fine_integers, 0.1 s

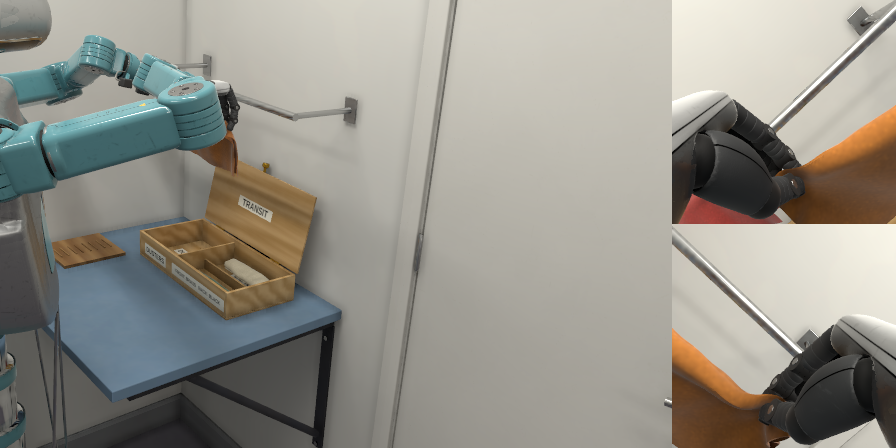R 519 39 1302, 48 14 -87, 83 24 50, 0, tips 17 39 124, 21 51 126, 5 46 124. L 475 224 1303, 49 9 -86, -85 -15 -50, 0, tips 15 -42 123, 21 -54 125, 4 -52 123. Base. Camera -52 -1382 1675, 49 80 -36, 87 -49 9
51867,3892,130187,16685,22096,5941,0,1662,3877,12374,2139,5141,12594,482,4555,12393,47506,22409,130297,-20685,17347,-4672,0,1502,-4241,12267,2066,-5393,12455,447,-5229,12345,0,0,0

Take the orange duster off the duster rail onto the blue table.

52696,3746,127124,16977,22468,5377,0,2067,7381,10437,1820,2351,11088,472,3604,11757,48416,22316,127240,-21095,17688,-4267,0,2030,-7405,10464,1947,-3059,11241,460,-4409,11935,-2,-2,-5
